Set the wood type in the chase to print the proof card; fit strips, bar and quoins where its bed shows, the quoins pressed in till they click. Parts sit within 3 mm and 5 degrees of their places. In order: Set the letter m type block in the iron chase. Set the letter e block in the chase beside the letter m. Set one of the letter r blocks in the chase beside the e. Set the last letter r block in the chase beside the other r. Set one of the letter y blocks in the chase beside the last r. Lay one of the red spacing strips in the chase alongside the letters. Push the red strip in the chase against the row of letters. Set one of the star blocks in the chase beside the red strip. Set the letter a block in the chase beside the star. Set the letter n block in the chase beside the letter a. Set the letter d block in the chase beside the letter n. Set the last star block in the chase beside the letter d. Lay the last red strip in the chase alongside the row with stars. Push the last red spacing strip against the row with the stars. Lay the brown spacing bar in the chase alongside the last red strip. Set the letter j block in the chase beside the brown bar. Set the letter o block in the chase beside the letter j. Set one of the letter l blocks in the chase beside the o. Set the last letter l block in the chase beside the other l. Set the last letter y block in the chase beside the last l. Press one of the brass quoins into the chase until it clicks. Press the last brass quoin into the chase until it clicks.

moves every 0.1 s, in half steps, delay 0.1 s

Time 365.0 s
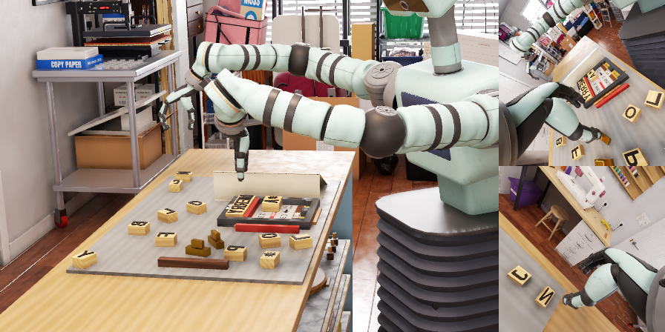C514 R454609783500600500402500519052t513507605i518572606m503572606e538573821 L495606654500600500495500400053t513494605i518428605m504428605e560579616

hold
hold
hold
hold
hold
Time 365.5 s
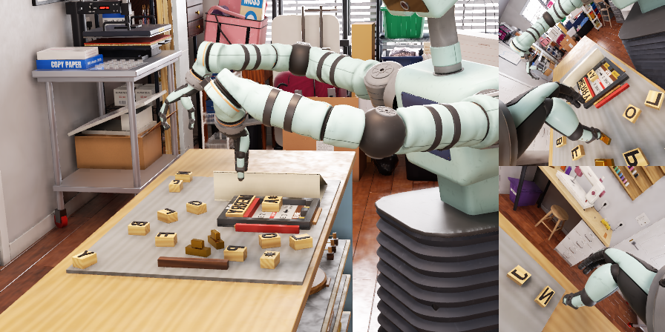C514 R454609784500600500402500519052t513507605i518572606m503572606e539573822 L495606655500600499495499400053t513494605i518428605m504428605e560579616

hold
hold
R503504499 L504504500e493514506
R501520498e489534496 L503522499e488540504
R501538498501500498500e486554499 L499540497501500498500e486560499
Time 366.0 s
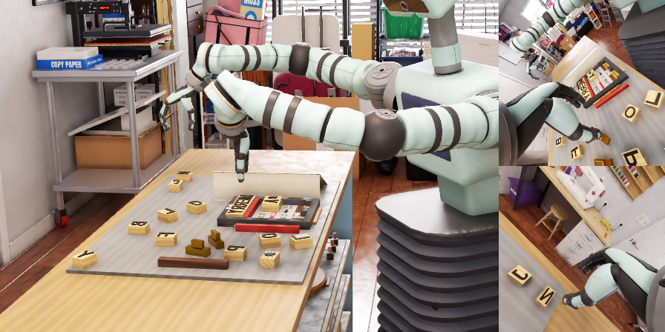C514 R454611783500600500402500519052t513507605i518572606m503572606e538576822 L496608655500600500495500400053t513494605i518428605m504428605e559583616

R499548497e487560499 L499550497e484570492
R499544497e490558503 L501544498e486566486
R504530500e492550503 L505530498e489554485
R510510502499500502500e495538502 L509512499499500502500e490538487
R510492502e497520501 L510494502
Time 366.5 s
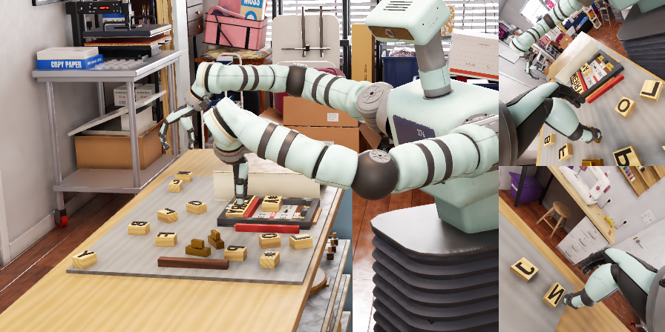C514 R453622783501600500402501519052t513507605i518572606m503572606e537589823 L495620654501600499495499400053t513494605i518428605m504428605e557599611

L508490501
L504494500
hold
hold
R503498499
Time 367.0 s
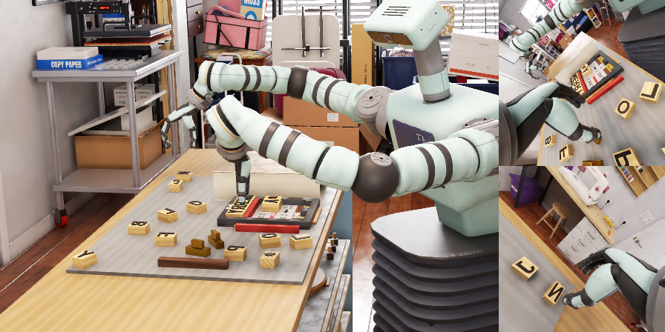C514 R454621783500600500402501519052t513507605i518572606m503572606e537589823 L495619655500600499495499400053t513494605i518428605m504428605e556599611

R504498500
R507508498501502503500
R507524498
R504550500
R503568499
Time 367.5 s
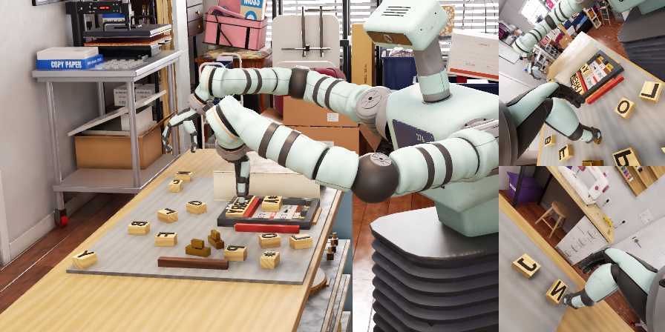C514 R455628783499600500402499520052t513507605i518572606m503572606e538590824 L496619654500600499495499400053t513494605i518428605m504428605e556599611

R503556499
R503530499
R504510500
R504500500
hold
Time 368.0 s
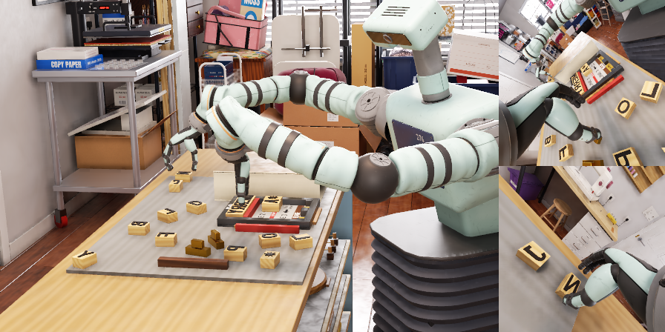C514 R455637783499600500402500520052t513507605i518572606m503572606e538593825 L495619655501600499495499400053t513494605i518428605m504428605e556599611

hold
hold
Re495494496
Re494480493
Re494480493
Re494482493 Le496498505
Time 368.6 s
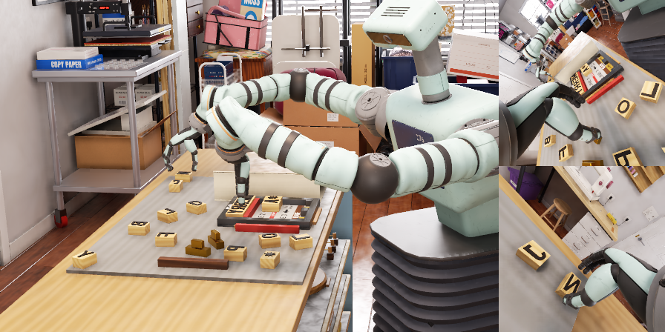C514 R455637784500600500402500520052t513507605i518572606m503572606e538589824 L495619654501600499495499400053t513494605i518428605m504428605e557598611

hold
hold
hold
hold
hold
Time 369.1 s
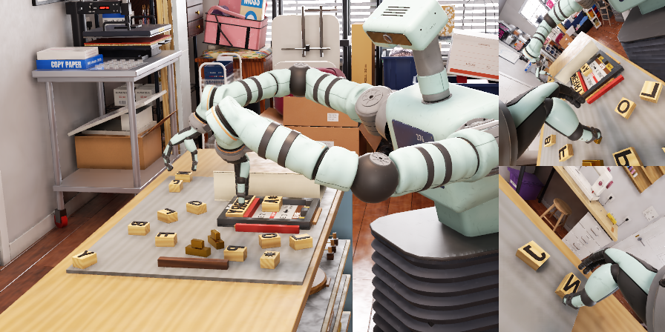C514 R455637784500600500402500520052t513507605i518572606m503572606e538588824 L495619655501600499495499400053t513494605i518428605m504428605e556599611

R505508498t500504500i500496500m500495500
R507520498
R504518500t500504500m500495500
R503510499t500504500i500495500m500494500
Rt500504500i500495500m500494500
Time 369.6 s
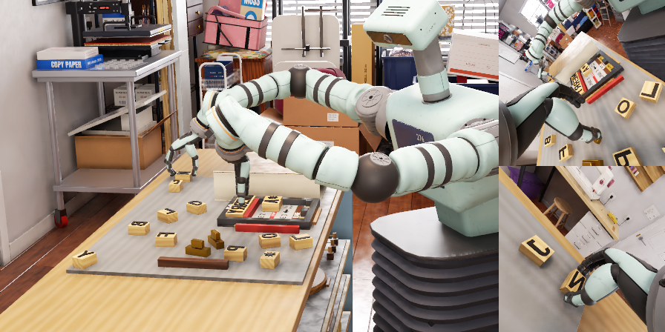C514 R455641784500600500402500520043t513511605i518567606m503566606e538589824 L495619655501600499495499400053t513494605i518428605m504428605e556599611

Rt500504500i500495500m500494500
Rt500504500i500494500m500494500
Rt500499500i500494500m500499500
Rt500502499i500498499m500498499
R503494497t500507499i500497499m500497499
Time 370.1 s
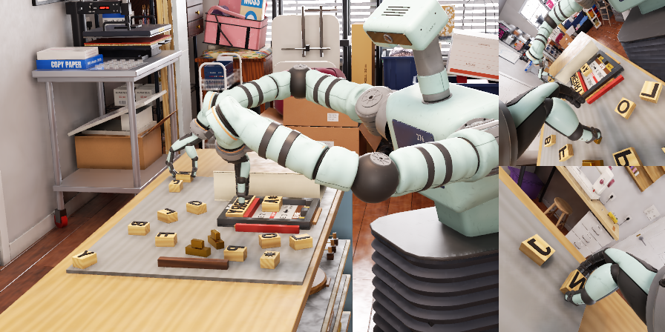C514 R455641784500600500402500520038t513511605i518561606m503561606e538589824 L495619654501600499495499400053t513494605i518428605m504428605e556599611

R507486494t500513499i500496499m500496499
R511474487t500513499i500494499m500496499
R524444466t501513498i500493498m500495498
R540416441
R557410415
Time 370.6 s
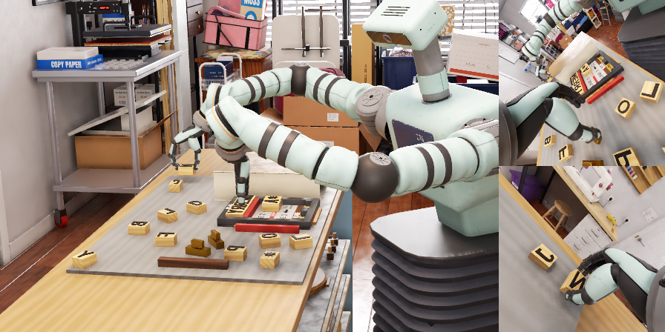C514 R460630776499600500402499520035t513513605i518561605m503561605e538586824 L495619655501600499495499400053t513494605i518428605m504428605e557599611

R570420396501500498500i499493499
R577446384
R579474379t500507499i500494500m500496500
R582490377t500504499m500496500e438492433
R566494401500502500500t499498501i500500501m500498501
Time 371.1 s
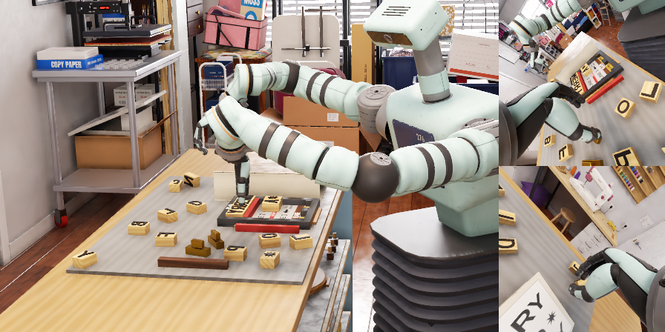C514 R480619746499600500402499520015t514526603i518552604m503555604e527583812 L495619654501600499495499400053t513494605i518428605m504428605e556599611

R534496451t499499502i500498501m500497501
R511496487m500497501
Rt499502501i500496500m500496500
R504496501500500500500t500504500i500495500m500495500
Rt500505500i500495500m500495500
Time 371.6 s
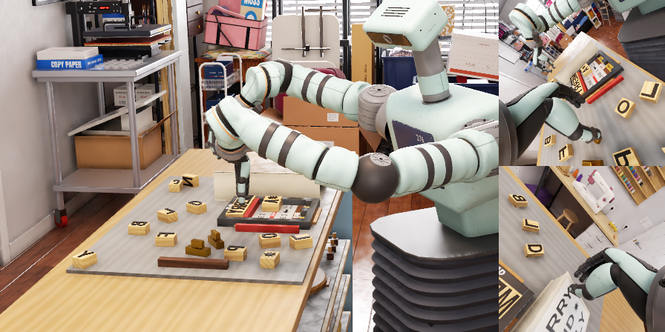C514 R485618740499600500402499521011t513526605i518549605m503550605e524582808 L495619655501600499495499400053t513494605i518428605m504428605e556599611

R501498498t500505500i500495500m500495500
Rt500505500i500495500m500495500
Rt500501500i500498500m500499500
R494496510507504498500t500493500i500510500m500510500
R481496527519512496500t500487500i500517500m500516500
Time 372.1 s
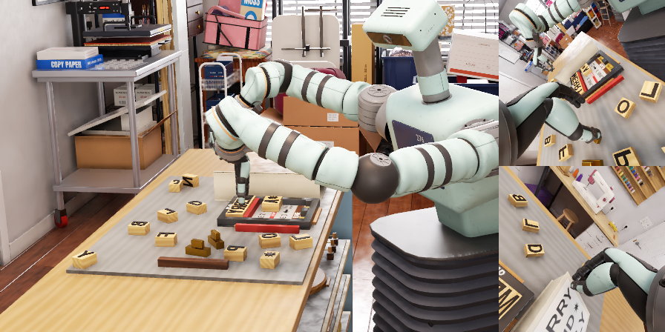C514 R484618741500600503403499523004t513529605i518546606m503547605e523582807 L495619654501600499495499400053t513494605i518428605m504428605e556599611

R456506552537524489500t500483500i500521500m500518500
R431520578553534480500t500482500i500520500m500519500
R417546592560540472500t500486500i500514500m500514500
R415570596562542468500e457504417
R430562580551534473500
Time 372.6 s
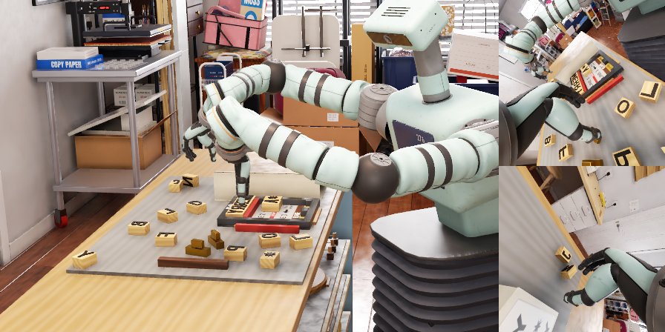C514 R466629763529586543415502552052t513507605i518572606m503572605e516580793 L495619654501600499495499400053t513494605i518428605m504428605e556599611

R454536557535522481500
R479518531519512490500
R498504512
hold
hold
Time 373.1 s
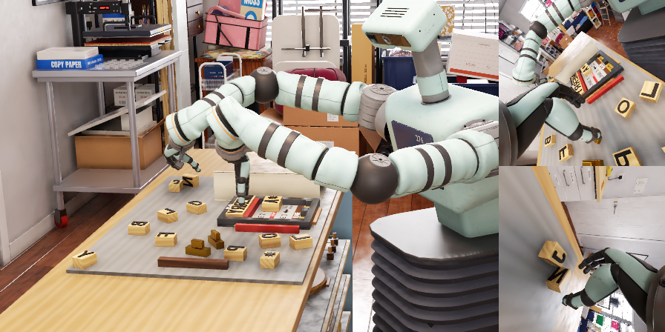C514 R459634771542574553421500562054t513506605i518573606m503573605e512584785 L496619654500600499495499400053t513494605i518428605m504428605e556599611

R501510498
R501522496499498502500
R503524497
R504522500
R502516501
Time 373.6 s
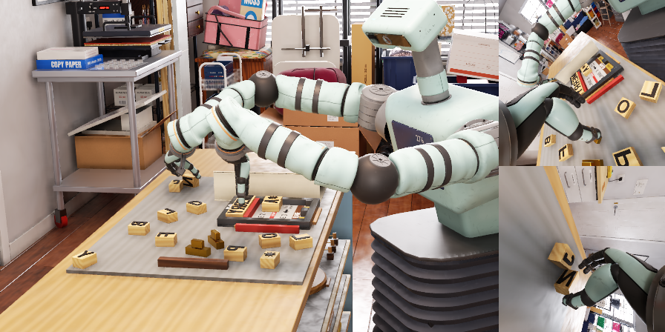C514 R459639771540575553421500561054t513506605i518573606m503573605e511587785 L495619654501600499495499400053t513494605i518428605m504428605e556599611

R503512499
hold
hold
R504496501
hold
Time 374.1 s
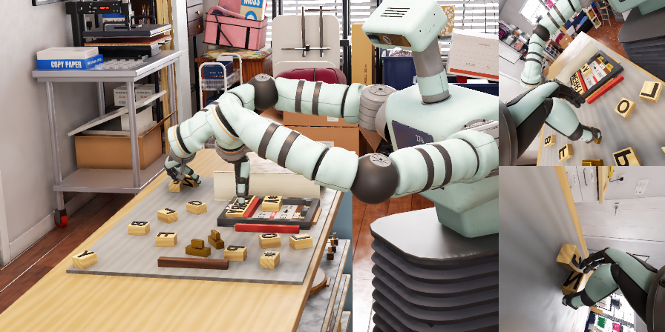C514 R459641771540575553421500561054t513506605i518573606m503573605e511588785 L495619654501600499495499400053t513494605i518428605m504428605e556599611

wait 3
R504496500
hold
hold
Rt500503500i500499500m500497500
Rt500505500i500497500m500495500
Rm500495500
Rt500504500i500496500m500495500
Rt500504500i500496500m500495500
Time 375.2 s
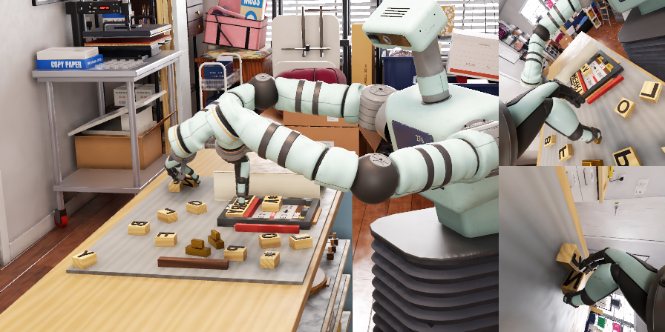C514 R459641771541575553421500561046t513510605i518570606m503568605e511588785 L495619654501600499495499400053t513494605i518428605m504428605e556599611

Rt500504500i500496500m500495500
Rt500504500i500495500m500495500
Rt500504500i500495500m500495500
Rt500499500i500494500m500500499
Ri500494500
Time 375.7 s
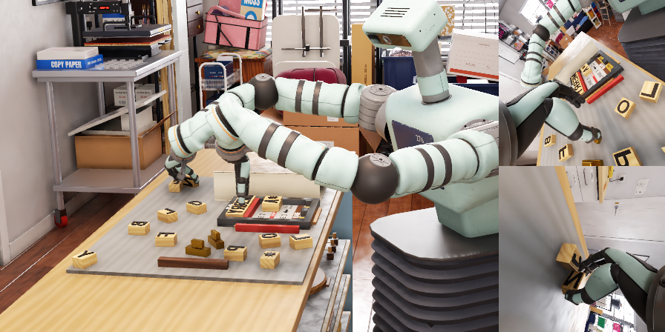C514 R459641771541575553421500561037t513513605i518564606m503563606e511588785 L495619654501600499495499400053t513494605i518428605m504428605e556599611

Rt500505499i500497499m500497499
Rt501514498i500495499m500495500
Rt501520496i500491498m500493499
hold
R503494499i499489497m501493498
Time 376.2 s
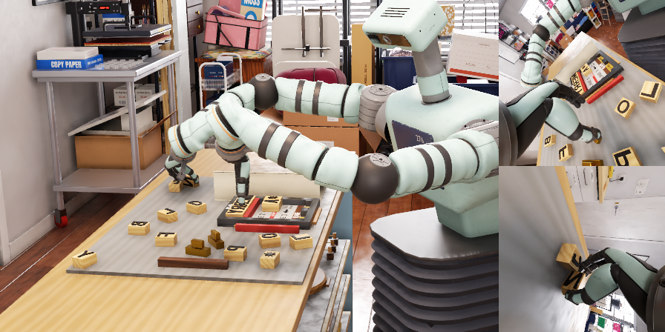C514 R459641771541575553421500561035t513514604i518562606m503562605e511588785 L495619654501600499495499400053t513494605i518428605m504428605e556599611

R503480499499500502500
R504466495493498506500
R505452483473490520500
R503446469450480534500
R503462460428474543500
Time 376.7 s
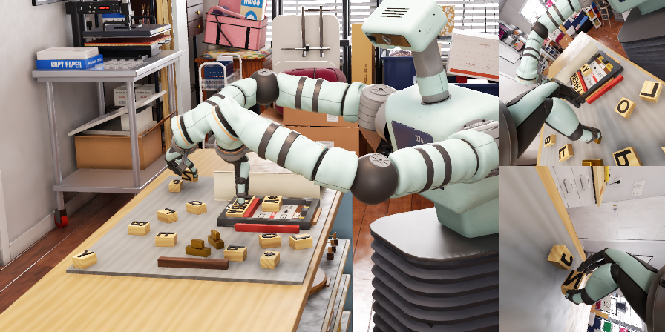C514 R459634767529585543418500557035t513514604i517562605m504562605e516584795 L495619654501600500495500400053t513494605i518428605m504428605e556599611

R503484454411468547500
R497494452402466548500e575516606
R495500451398466542500e577512590 Le498500506
R496518449399466534500
R495536453408468526500
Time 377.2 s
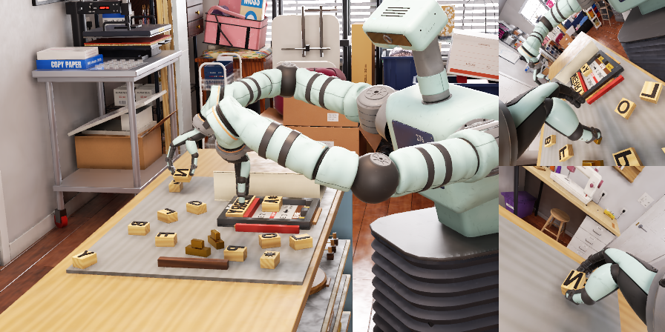C514 R457633752490592463404501529035t513514604i517562605m504562605e534587820 L496619655501600499495499400053t513494605i518428605m504428605e556599611

R497538469434478515500
R501532486463488507500
R503518493481494504500
hold
hold
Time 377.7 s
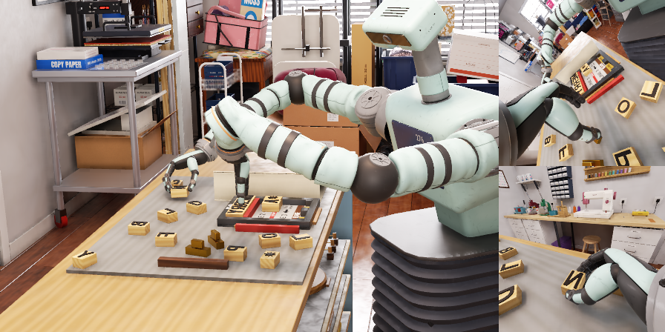C514 R456640745490567426401500514035t513514604i517562605m504562605e536593823 L495619655501600499495499400053t513494605i518428605m504428605e556599611

hold
hold
hold
R501498498
hold
hold
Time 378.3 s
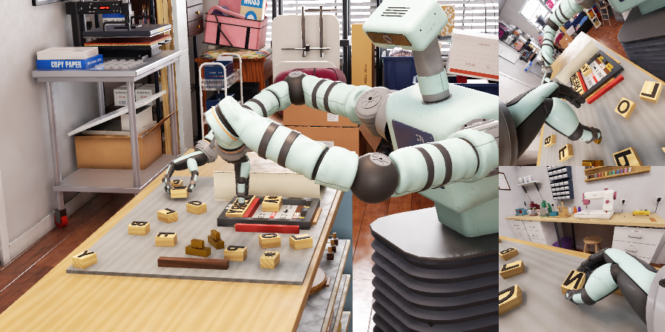C514 R456640745490567426401500514035t513514604i517562605m504562605e536593823 L495619655501600499495499400053t513494605i518428605m504428605e556599611

R503500497
R503506497
R503506499
R503502499i500490498m500492498
hold
R503498499
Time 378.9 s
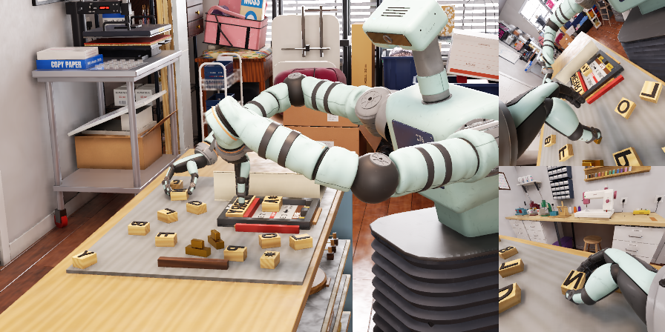C514 R456642745490567426401500514035t513514604i518562605m504561605e536594823 L495619655501600499495499400053t513494605i518428605m504428605e556599611

hold
hold
Rt501513498i500492499m500494498
Rt500505500i500497500m500498500
Rt500499500i500501500m500501500
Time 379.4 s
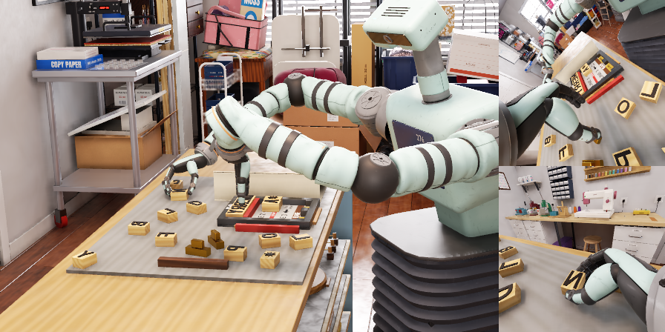C514 R456642745490567426401500514036t513513605i518562605m503561605e536594823 L495619654501600499495499400053t513494605i518428605m504428605e556599611

Rt500499500
Rt500499500i500502500m500502500
Rt500498500i500503500m500503500
Rt500495500i500506500m500507500
Rt500493500i500508500m500509500
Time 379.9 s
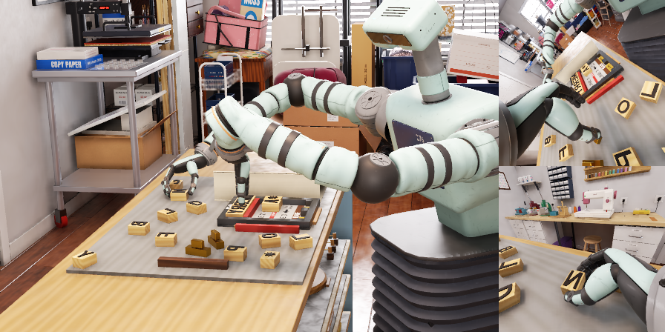C514 R456642745490567426401500514043t513510605i518566605m503566605e536594823 L495619655501600499495499400053t513494605i518428605m504428605e556599611

Rt500496500
Ri500504500
hold
R503488499
R504480500
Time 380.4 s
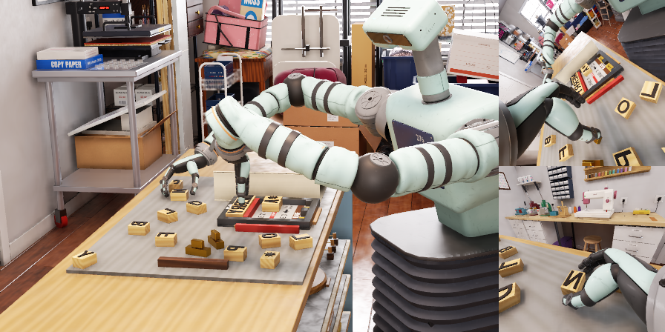C514 R455641745490567426401500514054t513506605i518572605m503573605e536594823 L495619655501600499495499400053t513494605i518428605m504428605e556599611

R504470500
R503464497504500500500
R502462494527500498500
R501466492554500493500
R502478488578500487500
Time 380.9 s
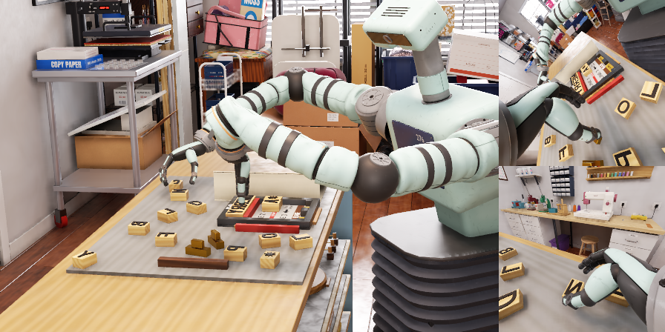C514 R455634745492581442401500514054t513506605i518572605m503573605e534589821 L495619655501600499495499400053t513494605i518428605m504428605e556599611

R501488486589500485500
R501492487580500488500e434486421
R502492490560500493500
R504492495536500497500
hold
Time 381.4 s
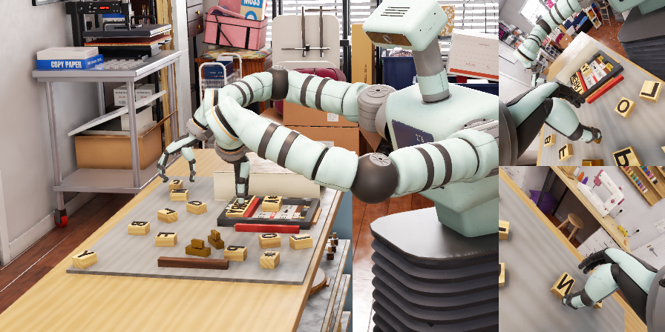C514 R456633744500600499401500514054t513506605i518572605m503573605e521586805 L495619654501600499495499400053t513494605i518428605m504428605e556599611

hold
hold
R501502496t500501500i500499500
R501506492i499500500m500499500
R502512490
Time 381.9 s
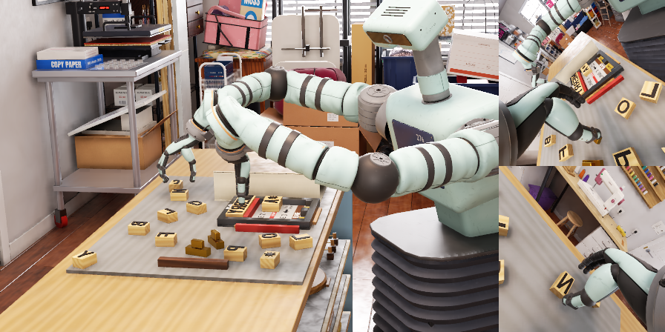C514 R456634744500600500401500514053t513506605i518572605m503573605e520586804 L495619654501600499495499400053t513494605i518428605m504428605e556599611

R501516492
R501510496
hold
hold
hold
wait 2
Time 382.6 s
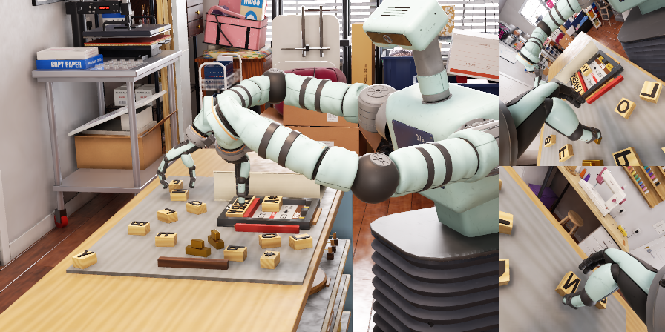C514 R455637743500600500401500514053t513507605i517572605m503572605e519588803 L495619654501600499495499400053t513494605i518428605m504428605e556599611

R502494501
hold
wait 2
R503510497t499504500i501496500m500495500
R503522497
R503520499t500504500i500496500m500495500
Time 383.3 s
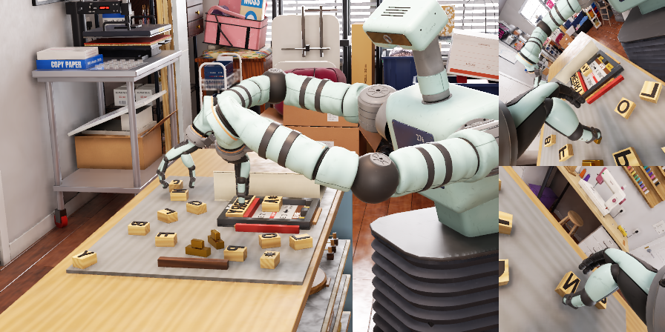C514 R455638742500600500401500514049t513508605i518570605m503570605e519589803 L495619654501600499495499400053t513494605i518428605m504428605e556599611

R503512499t500504500i500495500m500495500
Rt500504500i500495500m500495500
Rt500504500i500495500m500495500
Rt500504500i500495500m500495500
Rt500499500i500494500m500500499
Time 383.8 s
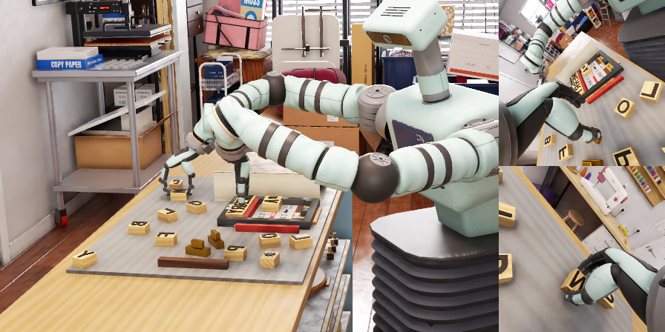C514 R455641742500600500401500514038t513513605i518564605m503563606e519590803 L495619654501600499495499400053t513494605i518428605m504428605e556599611

Rt500502500i500499500m500499500
Rt500507499i500497499m500498499
R503486499t501513498i500495499m500496499
R504472500
R507444498t501512498i499493499m500495499
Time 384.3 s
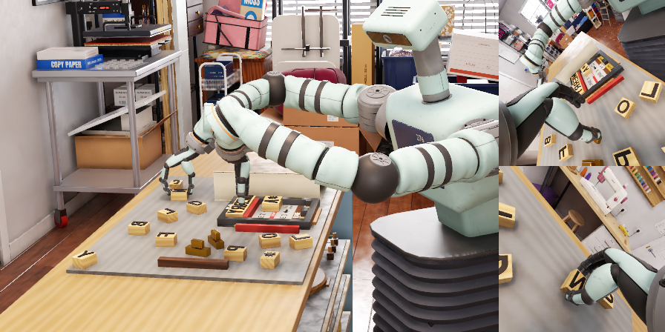C514 R455639742500600500401500514036t513514605i518562605m503562605e519589803 L495619654501600499495499400053t513494605i518428605m504428605e556599611

R514418492
R536410473
R562416456500502500500
R583444440502504501500
R599472429500504500500
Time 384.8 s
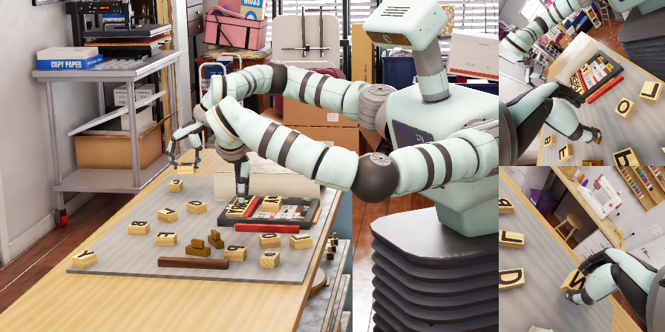C514 R465620735499600499401500515035t513514604i517562605m503562605e520579800 L495619654501600499495499400053t513494605i518428605m504428605e556599611

R605488423501504498500
R608498422501504498500
R608510422501506498500
R607524424501506498500
R598548431
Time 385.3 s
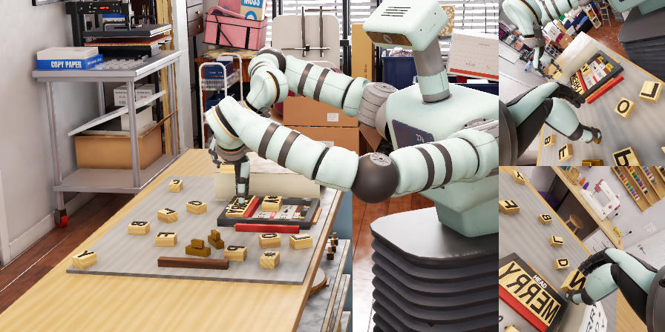C514 R493620715499600500402499519035t513514604i517562605m503562605e516569783 L495619654501600499495499400053t513494605i518428605m504428605e556599611

R583566442499504497500
R555554463
R529532481
R513514494500500500500
R506502500t499511499
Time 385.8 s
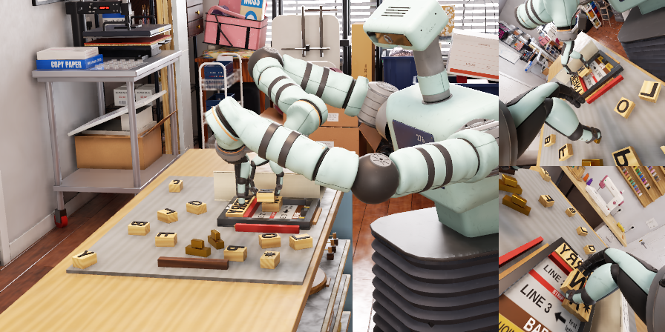C514 R509633704500600500402500522035t513514604i517562605m503562605e513569768 L495619654501600499495500400053t513494605i518428605m504428605e556599611

hold
hold
hold
R501502498
R499506497
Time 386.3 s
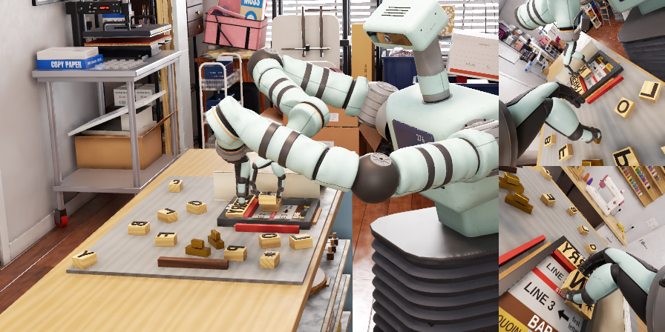C514 R509633704500600500402500522036t512514605i517562605m503562605e513570767 L495619654501600499495500400053t513494605i518428605m504428605e556599611

R500510500500498500500
R503512503t501512498i500493499
R504518506
R503520508
R502514505
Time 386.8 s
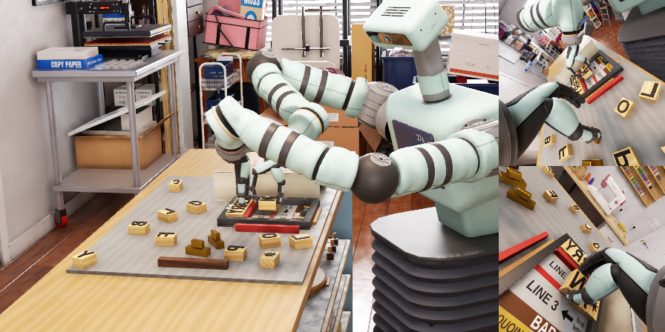C514 R509638704500600500402500521035t512514605i517562606m503562605e512573767 L495619654501600499495500400053t513494605i518428605m504428605e556599611

R503506503
hold
R502498501
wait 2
R502498501t501509499i500495499m500496499
Rt500503500i500498500m500499500
Rt500499500i500501500m500501500
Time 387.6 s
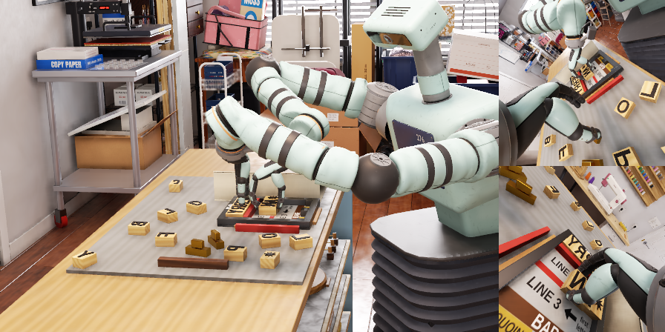C514 R509640704500600500402500521036t512513605i518562606m503562605e511574767 L495619654501600499495500400053t513494605i518428605m504428605e556599611

Rt500499500i500501500
R502484501t500498500i500502500m500502500
R497472503t500498500i500503500m500503500
R470470510500494500500t500495500i500507500m500506500
R438478521501484498500t500495500i500508500m500508500
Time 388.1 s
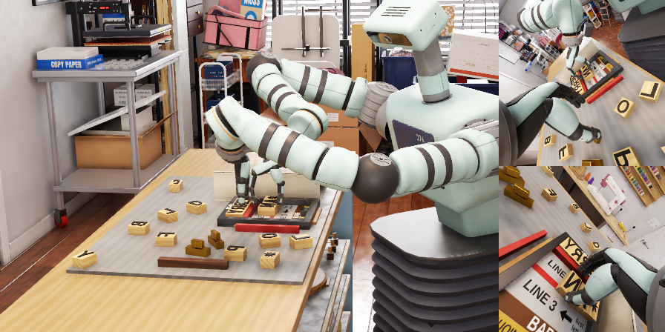C514 R506636705500600500402500519044t512510605i518566606m503566606e512572771 L496619654500600500495500400053t513494605i518428605m504428605e556599611

R402488531499462497500
R378496538498442499500
R374500543499424502500
R383498540499410502500
R413496531497400503500
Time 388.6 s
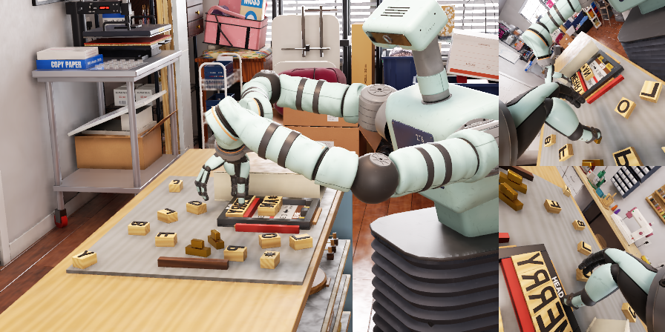C514 R475635715503600502408503461053t512506605i518572606m503572606e515589796 L495619655501600499495499400053t513494605i518428605m504428605e557599611

R449496516497394503500t501500500
R476496506497392503500
R493496502497392503500
R500496500497392501500
R503496499497392501500
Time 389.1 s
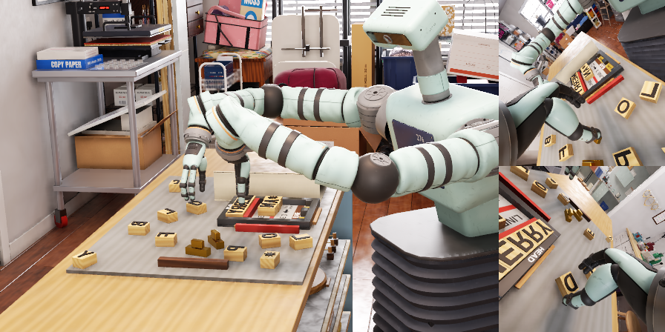C514 R468635717501600501484501401053t513506605i518572606m503572606e515599796 L495619654500600499495499400053t513494605i518428605m504428605e557599611

R503496497497394501500
R505496498500398500500
R505498498502414501500
R505498498501434503500
R504502500502458501500
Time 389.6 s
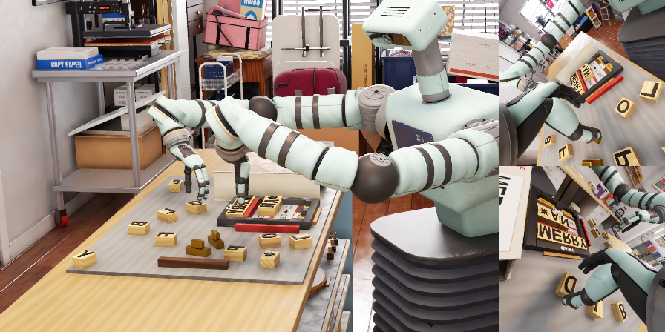C514 R468635717500600499564499423053t513506605i518572606m503572606e509601776 L495619654501600499495499400053t513494605i518428605m504428605e557599611

R504506500502478501500
R504506501
hold
hold
hold
R504510500t500503500i500497500m500495500
